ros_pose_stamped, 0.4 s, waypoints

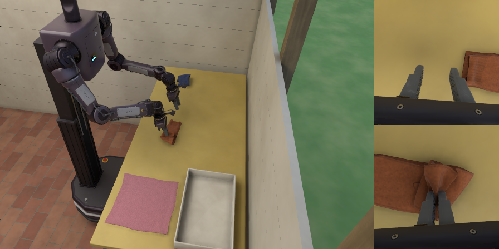R 488 13 41, 30 -3 -95, 17 -98 9, 5. L 517 235 89, 30 -2 -96, -6 -100 0, 40. Base. Camera 780 -1223 1280, -10 73 -68, 99 16 3
right_pose: {position: {x: 0.4880, y: 0.0131, z: 0.0406}, orientation: {x: 0.984, y: 0.090, z: 0.151, w: 0.031}}
right_gripper: {position: 0.0054}
left_pose: {position: {x: 0.5168, y: 0.2348, z: 0.0888}, orientation: {x: 0.988, y: -0.028, z: 0.150, w: 0.005}}
left_gripper: {position: 0.0400}
base: {forward: 0.0000, left: 0.0000, turn_left: 0.000}

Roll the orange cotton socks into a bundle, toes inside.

right_pose: {position: {x: 0.4850, y: 0.0148, z: 0.0430}, orientation: {x: 0.984, y: 0.095, z: 0.149, w: 0.029}}
right_gripper: {position: 0.0446}
left_pose: {position: {x: 0.5168, y: 0.2349, z: 0.0892}, orientation: {x: 0.988, y: -0.029, z: 0.151, w: 0.005}}
base: {forward: 0.0001, left: 0.0001, turn_left: 0.000}
